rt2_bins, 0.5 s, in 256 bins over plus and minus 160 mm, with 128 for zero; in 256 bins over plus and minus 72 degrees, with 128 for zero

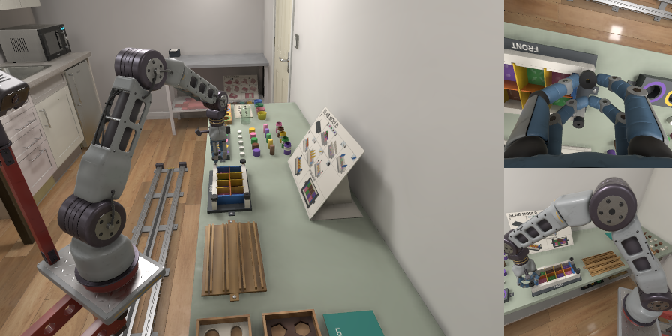R 903 35 83, 0 0 -100, 66 75 0, 21, tips 18 -18 147, 18 19 146, -18 6 142, -18 -6 142. Base. Camera -8 -715 708, 73 47 -50, 54 -84 -1

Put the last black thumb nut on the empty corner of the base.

0 128 127 118 128 128 128 242 128 128 128 128 128 128 128 128 128 128 128 128 128 128 128
